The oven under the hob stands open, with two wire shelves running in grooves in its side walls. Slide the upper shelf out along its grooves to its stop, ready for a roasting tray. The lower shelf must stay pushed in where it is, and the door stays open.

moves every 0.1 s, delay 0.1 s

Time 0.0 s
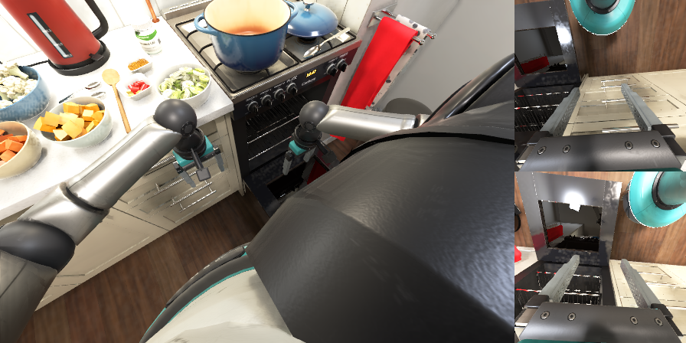C563 R532644330500600501416500445080e587565295 L463626311499600500416499446080e423570257 E467563

hold
R500501500 L500501500
R500505500e500505500 L500505500e500505500
R500510500e500510500 L500510500e500510500
R500514500e500514500 L500514500e500514500
R500517500e500517500 L500517500e500517500
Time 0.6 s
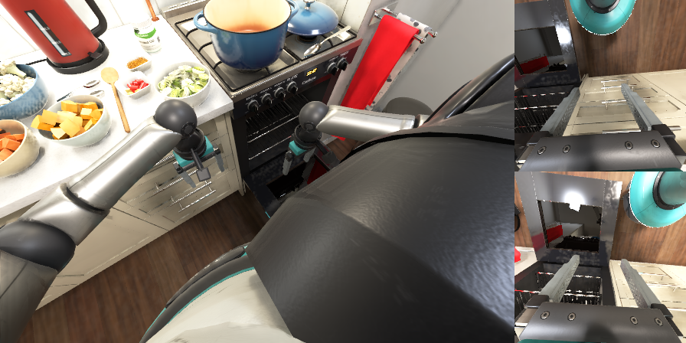C563 R532644330500600501416500445080e587566295 L463627311499600500416499446080e423571257 E467563

R500521500e500520500 L500521500e500520500
R500525500e499523499 L500525500e501522499
R500524500e499523499 L500524500e501522499
R500521500e500521500 L500521500e500521500
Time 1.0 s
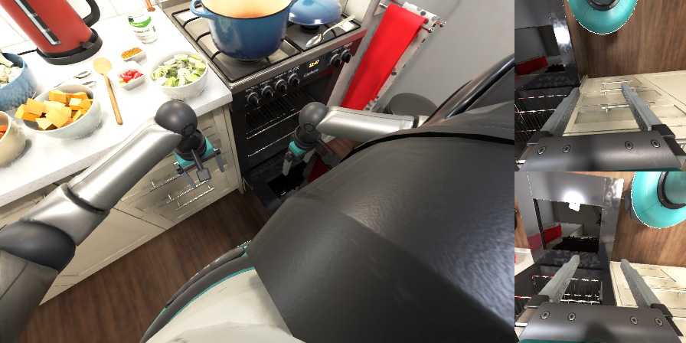C563 R533646330500600501416500445080e587565295 L463628311499600500416499446080e423571257 E467563

R500521500e500521500 L500521500e500521500
R500521500e500521500 L500521500e500521500
R500521500e500521500 L500521500e500521500
R500519500e500520500 L500519500e500520500
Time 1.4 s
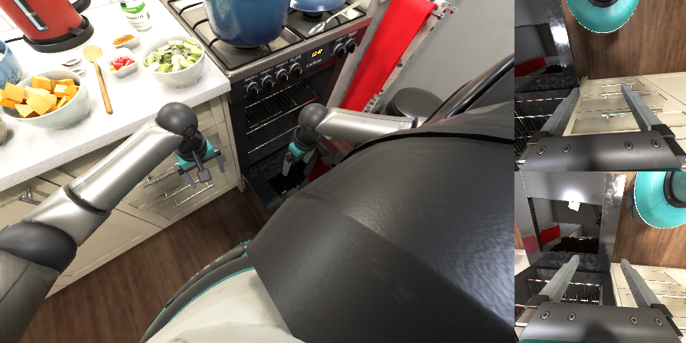C563 R533646330500600501416500445080e587566295 L463628311499600500416499446080e424571257 E467563

R500520500e500520500 L500520500e500520500
R500520500e500520500 L500520500e500520500
R500519500e500520501 L500519500e500520500
R500520500e500520500 L500520500e500520500
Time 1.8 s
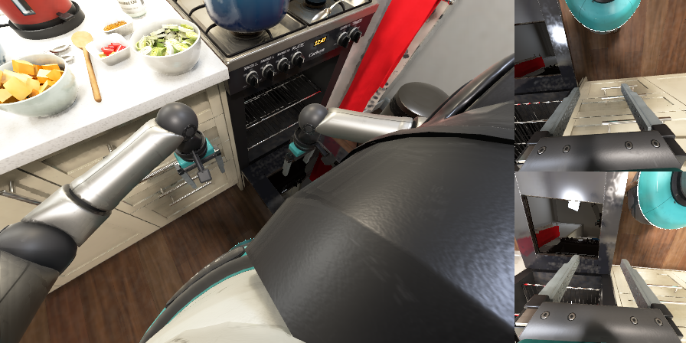C563 R533646330500600501416500445080e587566295 L463628311499600500416499446080e424571257 E467563

R500520500e500520500 L500520500e500520500
R500520500e500520500 L500520500e500520500
R500519500e500520500 L500519500e500520500
R500520500e500520500 L500520500e500520500
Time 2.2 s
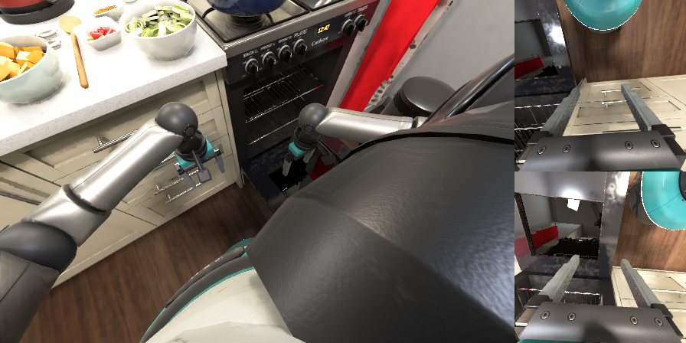C563 R532646330500600501416500445080e587566295 L463628311499600500416499446080e424571257 E467563

R500520500e500520500 L500520500e500520500
R500520500e500520500 L500520500e500520500
R500519500e500520501 L500519500e500520500
R500521500e500521500 L500521500e500520500
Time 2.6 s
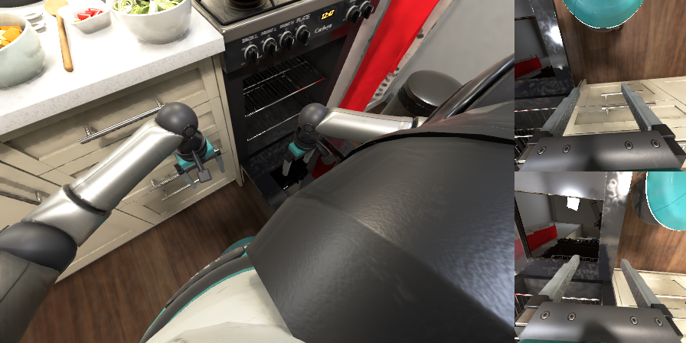C563 R533646330500600501416500445080e587566295 L463628311499600500416499446080e424571257 E467563

R500521500e500520500 L500520500e500520500
R500519500e500520500 L500519500e500520500
R500519501e500520500 L500520500e500520500
R500519500e500519501 L500519500e500519500
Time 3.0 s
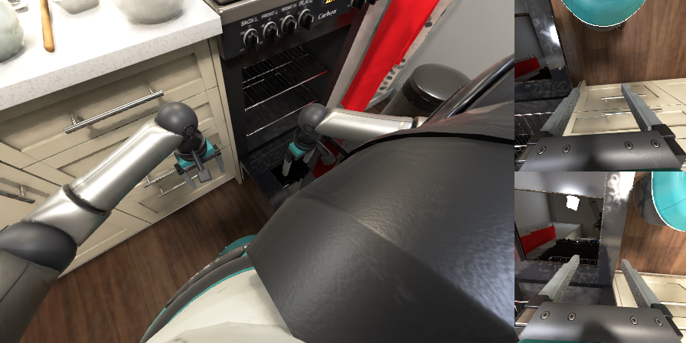C563 R533646330500600501416500445080e587567295 L463628311499600500416499446080e424572257 E467563

R500516500e501517501 L500515500e499518501
R500510500e502513501 L500510500e499514501
R500505500e501507501 L500506500e499508501
R500502500
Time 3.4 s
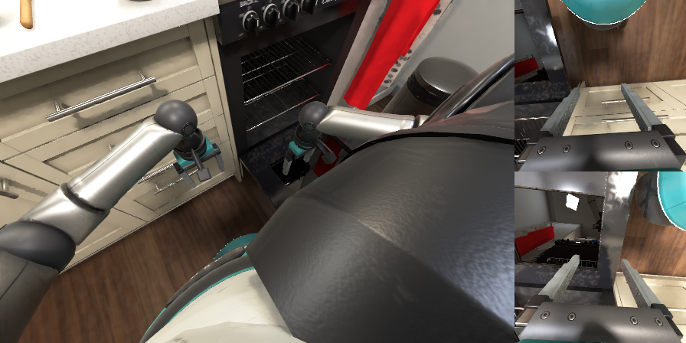C563 R532644330500600501416500445080e587565295 L463626311499600500416499446080e423570257 E467563

L500501500
hold
hold
E500471
hold
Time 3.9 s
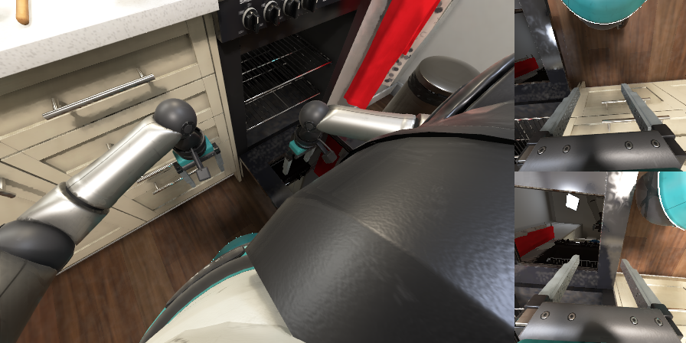C563 R532644330500600501416500445080e587565295 L463626311499600500416499446080e423570257 E467563

hold
hold
hold
hold
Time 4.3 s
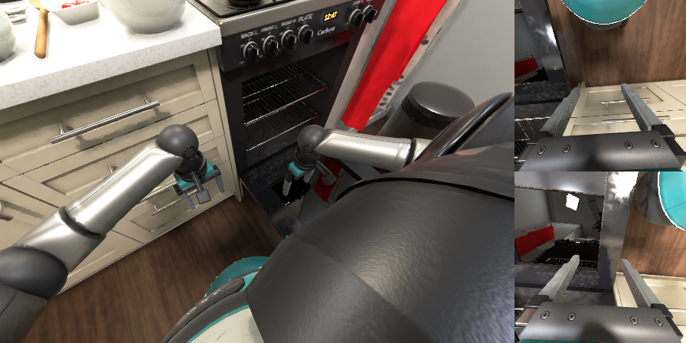C557 R533645329500600501416500445080e587566294 L463628309499600500416499446080e423572256 E467557

R501498506503497498465
R502497514507494497500
R502495521511491496500
R503494524513489494500
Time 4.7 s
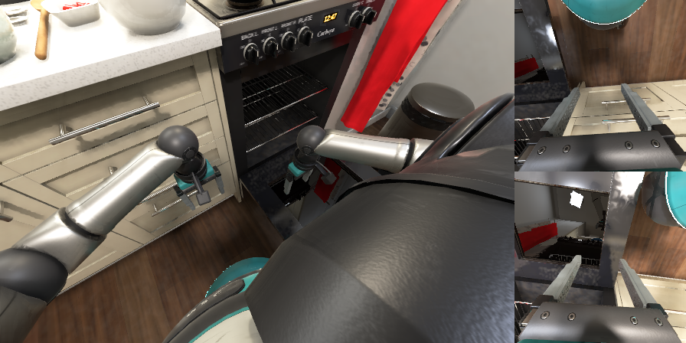C557 R533645332502600506419505442068e587566294 L463628309499600500416499446080e423572256 E467557

R503493525514488494500
R503493526514488494500
R503493526514488494500
R502492526514488494500
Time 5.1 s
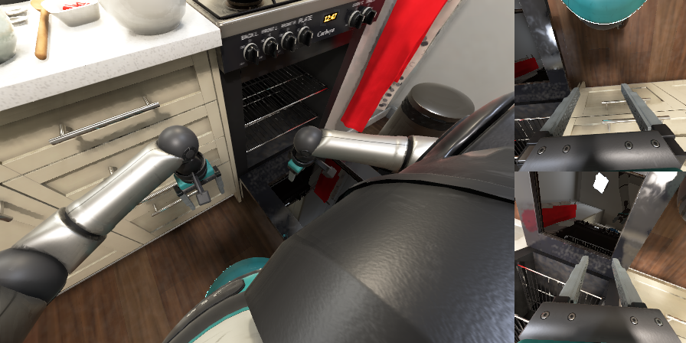C557 R534641344509595530433528431045e587565296 L463628309499600500416499446080e423572256 E467557

R502492526514488494500
R502492526514489494500
R502492525514489494500
R502492525513488494500
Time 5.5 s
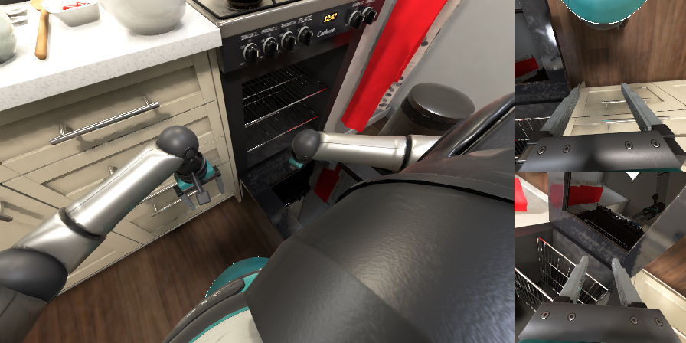C557 R535638354510587548448546428045e587564297 L463628309499600500416499446080e423572256 E467557

R502492525513488494500
R501491525514488494500
R501491524514488494500
R501491525514489494500
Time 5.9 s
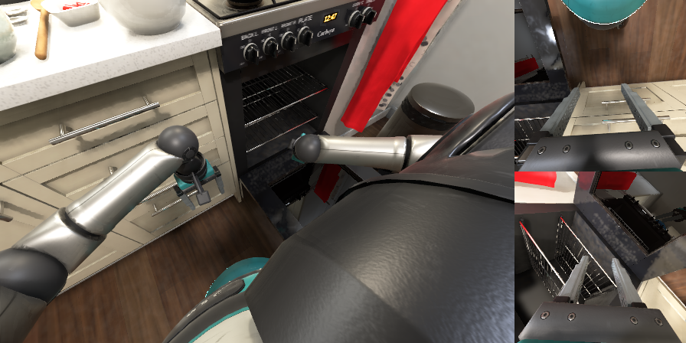C557 R536634367507572569468567433045e587563297 L463628309499600500416499446080e423572256 E467557

R502491525514489494500
R501491524514488494500
R501491524514488494500
R500491523514488494500
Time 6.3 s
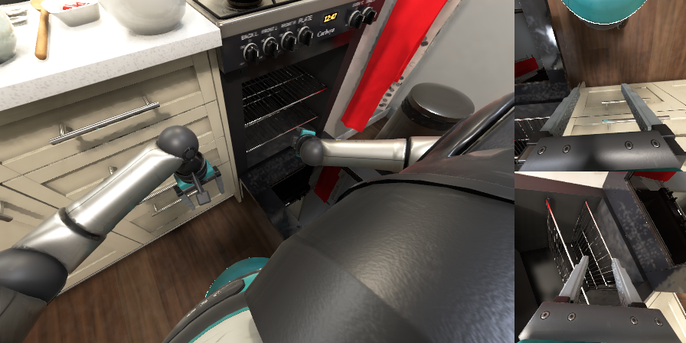C557 R536630376501558581484580443045e587563297 L463628309499600500416499446080e423572256 E467557

R500491523514488494500
R500490524514489494500
R499489524514489495500
R499490522513488495500
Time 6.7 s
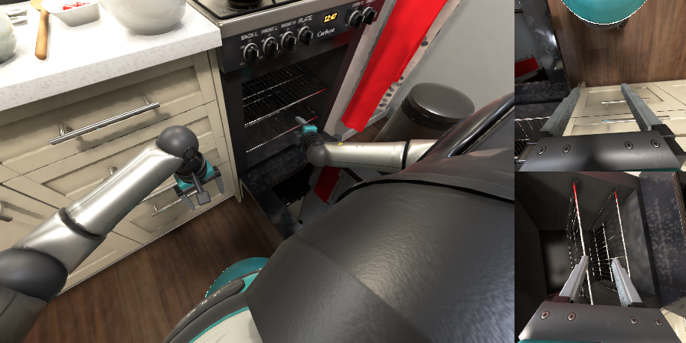C557 R537626387490540591501592460045e586565296 L463628309499600500416499446080e423572256 E467557

R500492518511490495500
R500494514509493496500
R500497508505496498500
hold
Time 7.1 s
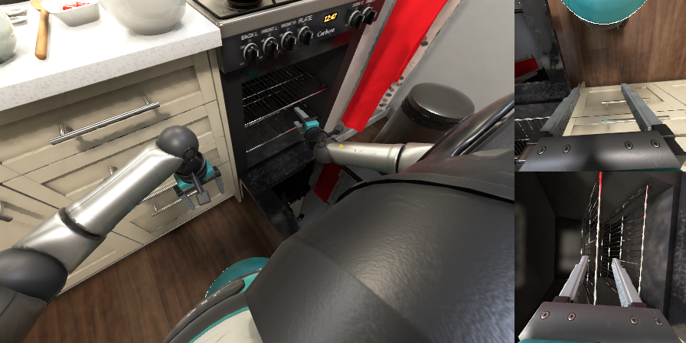C557 R536623395479526594513596477045e584568296 L463628309499600500416499446080e423572256 E467557

hold
hold
R496501511500500499500
R493502524
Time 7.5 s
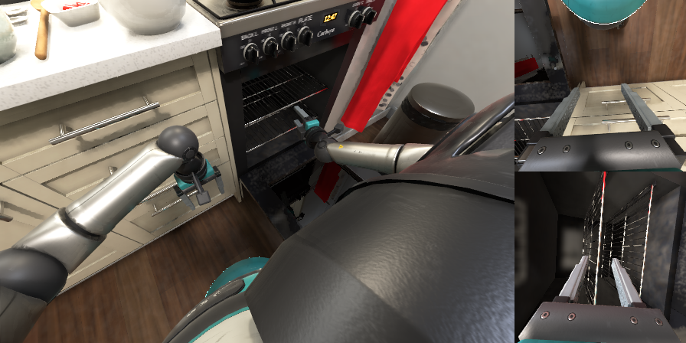C557 R536623396478525594514597478045e584568296 L463628309499600500416499446080e423572256 E467557

R491504533
R490505536
R491506533
R493506528500500500487
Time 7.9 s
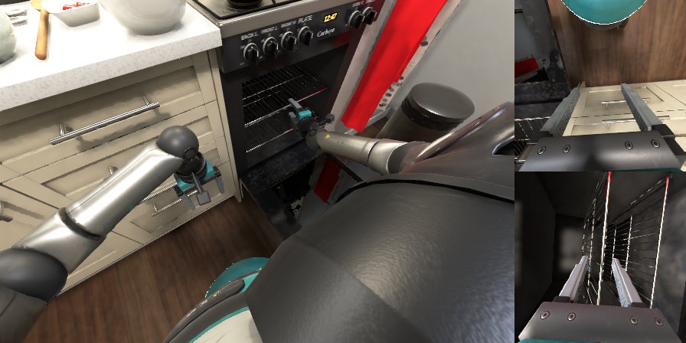C557 R532624411478524594514597478045e574574302 L463628309499600500416499446080e423572256 E467557

R495505521
R496504515
hold
R500501502
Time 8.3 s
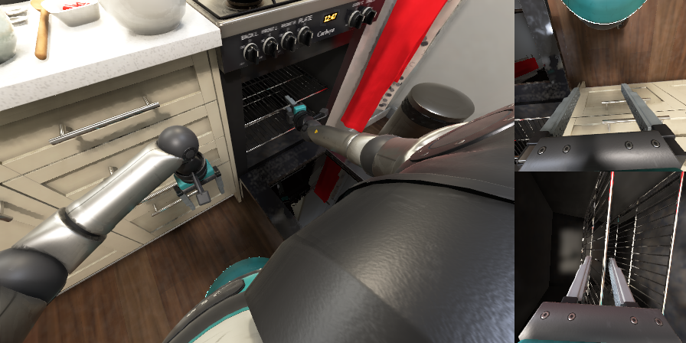C557 R530626419478524594514597478032e563576308 L463628309499600500416499446080e423572256 E467557

hold
R500500500500500500468
hold
R500500500
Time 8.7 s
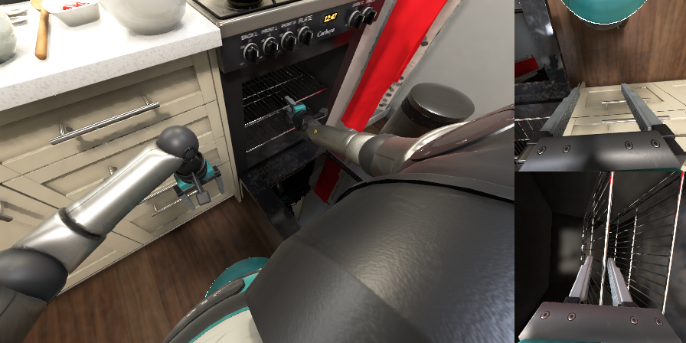C557 R530626419478525594515597478023e562575308 L463628309499600500416499446080e423572256 E467557

hold
hold
hold
hold
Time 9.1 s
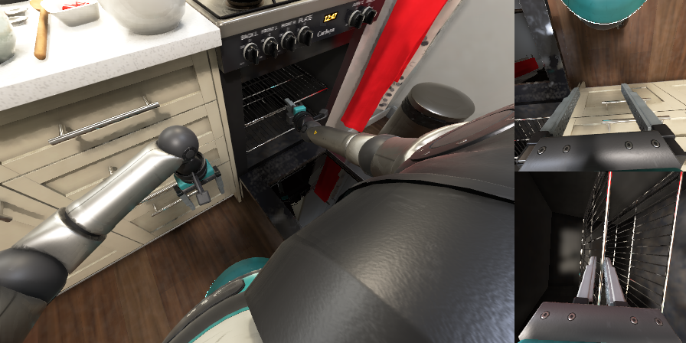C557 R530627419478524594514597478014e562576308 L463628309499600500416499446080e423572256 E467557

hold
R501497498
R505497494
R510497486
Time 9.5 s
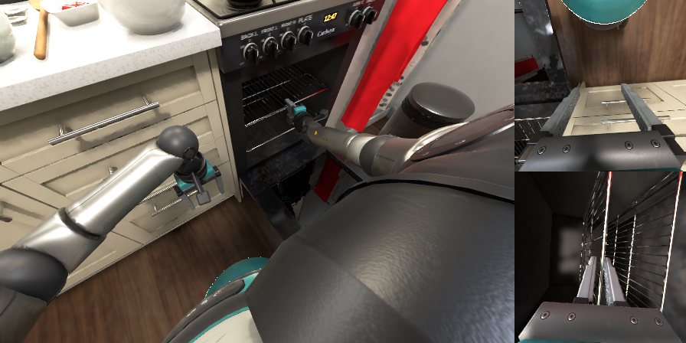C557 R531627418478524594514597479014e562576307 L463628309499600500416499446080e423572255 E467557

R516497478
R521497470
R526498464
R530498459
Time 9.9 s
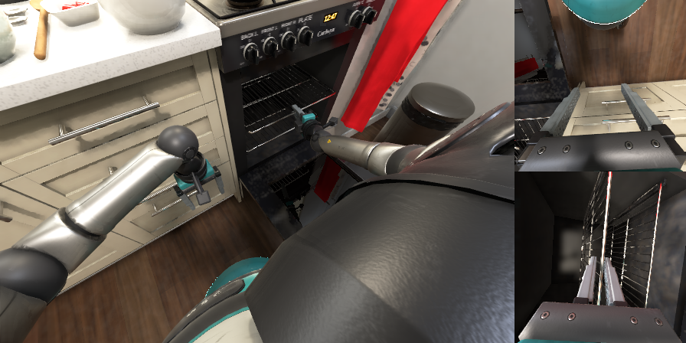C557 R538627406478524595514597479014e573575300 L463628309499600500416499446080e423572255 E467557

R532498457
R532498457
R532498458
R530498462
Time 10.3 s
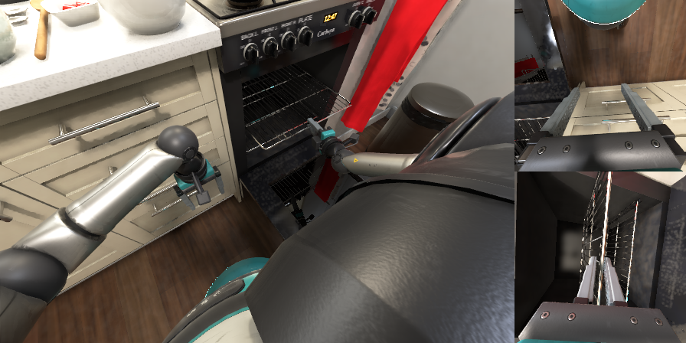C557 R552627385477524594514597479014e591564289 L463628309499600500416499446080e423572256 E467557

R527498467
R523498473
R519498479
R516498485
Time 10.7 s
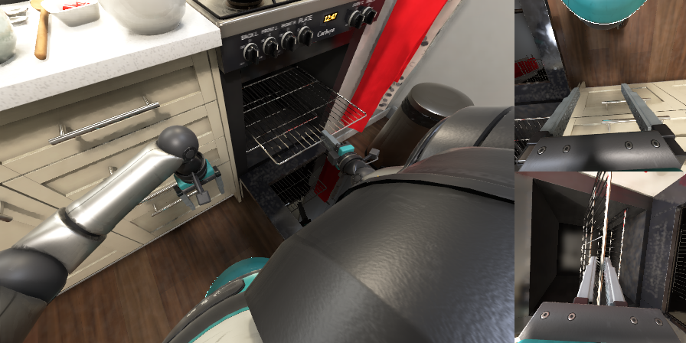C557 R560627373477524594514597479014e597558286 L463628309499600500416499446080e423572256 E467557

R513498489
R510498493
R508498496
R508498497
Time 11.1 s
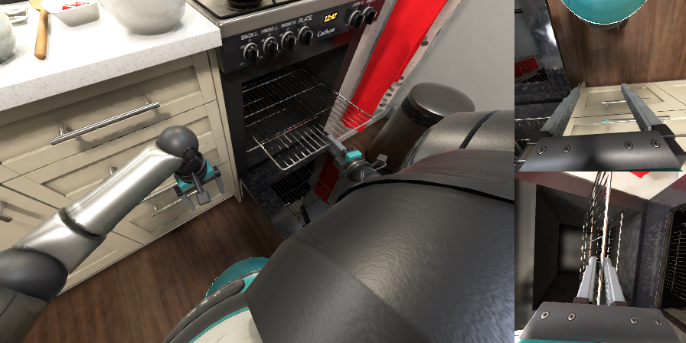C557 R563627368477524594514597479013e599554284 L463628309499600500416499446080e423572255 E467557

hold
hold
hold
R505498498500501499540
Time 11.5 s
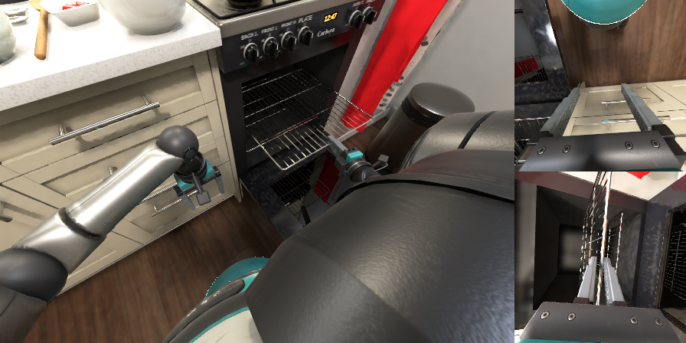C557 R564627368477524594514597479013e599554284 L463628309499600500416499446080e423572255 E467557

R506498498500501499540
R504500497498500499540
R501502498499500500540
R501501496500501500540
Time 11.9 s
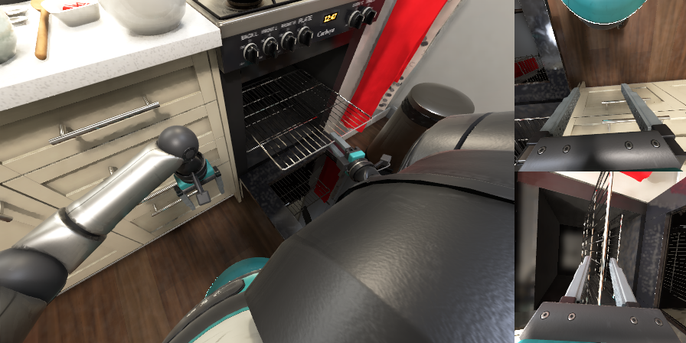C557 R565626367477524594515597479039e599553285 L463628309499600500416499446080e423572256 E467557

R502500494500501500536
R504497488
R505495481
R506491475
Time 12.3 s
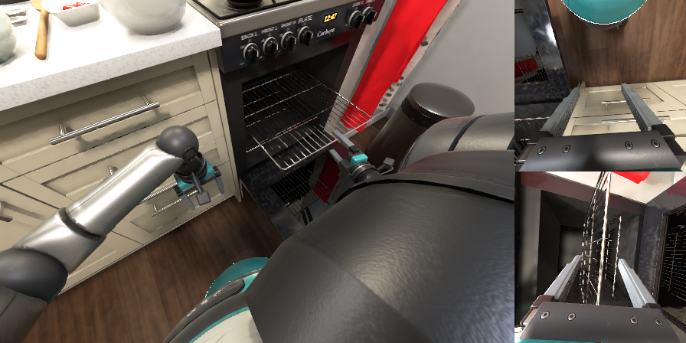C557 R566625362478524595514597479080e601550284 L463628309499600500416499446080e423572256 E467557

R506487473e504476510
R506485474e500474520
R505485478e497478521
R504488484500500500500
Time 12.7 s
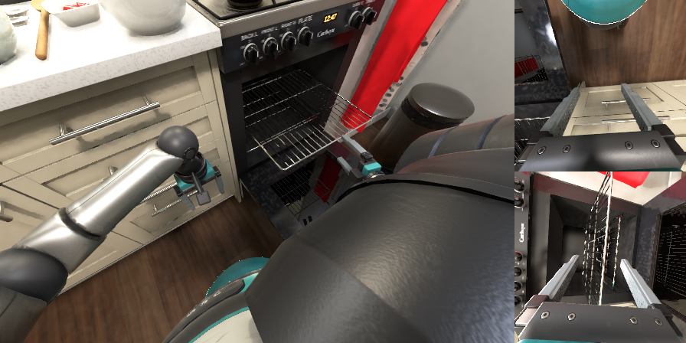C557 R568620351478524594514597478080e602542289 L463628309499600500416499446080e423572256 E467557

R503491490
R502495495
hold
hold
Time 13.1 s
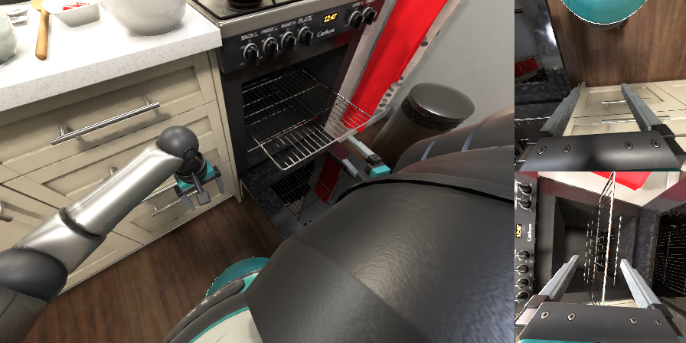C557 R570617347478525594514597478080e600537294 L463628309499600500416499446080e423572256 E467557

hold
hold
hold
hold
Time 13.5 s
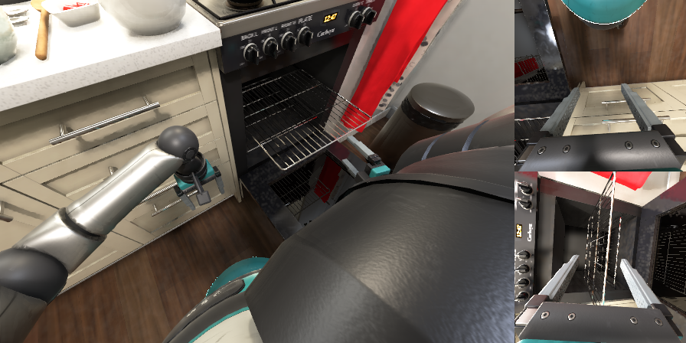C557 R570617347478524594514597478080e600537294 L463628309499600500416499446080e423572256 E467557

hold
hold
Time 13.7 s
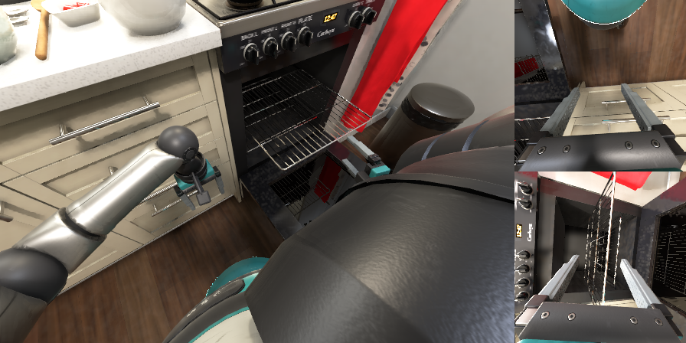C557 R570617348478524594514597478080e600537294 L463628309499600500416499446080e423572256 E467557

hold
hold
hold
hold
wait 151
done
